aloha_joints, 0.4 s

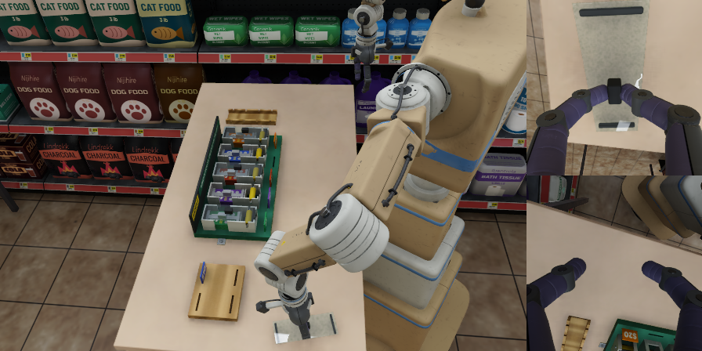R joints 102 25 -111 117 -71 2 46, 326 -188 177, 0 0 -100, -70 71 0, 54, tips 0 -36 146, 0 35 146. L joints 80 103 -131 104 -46 -3 -139, 66 548 32, -12 -11 -99, 70 -72 0, 7, tips 0 12 145, 0 -11 146. Torso joints 638. Base. Camera -189 956 1051, 44 -53 -72, -80 -59 -6
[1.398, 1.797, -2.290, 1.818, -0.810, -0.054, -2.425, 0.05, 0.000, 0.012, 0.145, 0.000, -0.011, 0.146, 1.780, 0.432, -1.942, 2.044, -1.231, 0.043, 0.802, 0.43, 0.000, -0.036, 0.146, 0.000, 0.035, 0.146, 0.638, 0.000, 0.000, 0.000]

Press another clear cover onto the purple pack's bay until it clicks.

[1.423, 1.726, -2.014, 1.981, -1.105, -0.080, -2.200, 0.00, 0.000, -0.012, 0.132, 0.000, 0.024, 0.124, 1.773, 0.431, -1.947, 2.036, -1.227, 0.037, 0.795, 0.43, 0.000, -0.035, 0.146, 0.000, 0.036, 0.146, 0.641, 0.000, 0.000, 0.000]
